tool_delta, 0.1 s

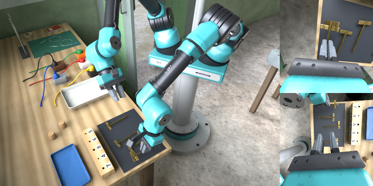R -103 570 588, 36 79 -50, -78 -4 -63, 20. L 1 711 438, -23 96 -13, -52 -1 86, 4. Camera 757, -2 69 73, 100 3 0

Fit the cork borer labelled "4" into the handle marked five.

R500500500 L496501515500500500496
